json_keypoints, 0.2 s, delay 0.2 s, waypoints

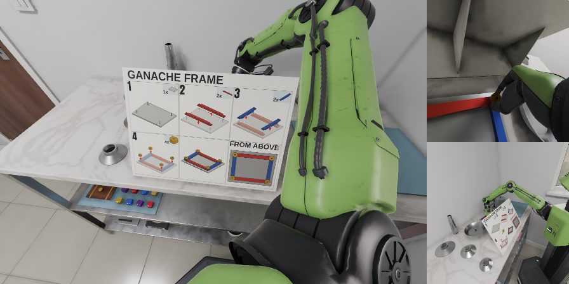R 477 -404 42, 0 0 -100, -3 100 0, 12, tips 16 29 125, 16 66 125, 6 45 69, -10 42 62. Base. Head -38 48. Camera 113 -49 448, 53 -41 -74, -62 -79 0
{"arm": {"points": [477.1, -403.4, 162.3, 477.2, -419.4, 42.3, 476.2, -387.6, 42.3], "thumb": [15.8, 28.9, 124.8], "index": [15.7, 66.5, 125.5], "middle": [6.4, 45.0, 69.0], "ring": [-10.3, 41.6, 62.0]}, "base": [0.0, 0.0, 0.000], "head": [-0.663, 0.839]}

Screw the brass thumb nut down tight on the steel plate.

{"arm": {"points": [476.9, -403.5, 163.1, 477.4, -422.3, 43.1, 475.8, -384.7, 43.1], "thumb": [7.4, 25.6, 124.8], "index": [23.6, 70.0, 125.6], "ring": [-10.3, 41.5, 61.1]}, "base": [0.5, 0.0, 0.000]}
